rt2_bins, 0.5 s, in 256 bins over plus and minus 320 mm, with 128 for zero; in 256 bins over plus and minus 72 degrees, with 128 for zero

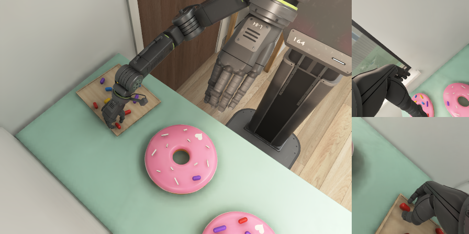R 566 -436 827, 0 0 -100, 99 -14 0, 11, tips 12 23 104, 13 56 105, 6 37 62, -9 34 56, -18 33 50. L 515 -90 1325, 0 0 -100, -100 0 0, 81, tips 13 10 103, 18 -89 104, 3 -90 105, -11 -90 102, -24 -88 86. Base. Camera 783 14 1683, -38 -31 -87, -63 77 1

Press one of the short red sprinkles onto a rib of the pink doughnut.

0 128 128 127 128 128 128 248 128 130 128 128 126 128 128 128 128 128 128 128 128 128 128 128 128 128 128 128 128 0 128 128 128 128 128 128 128 128 128 128 128 128 128 128 128 128 128 128
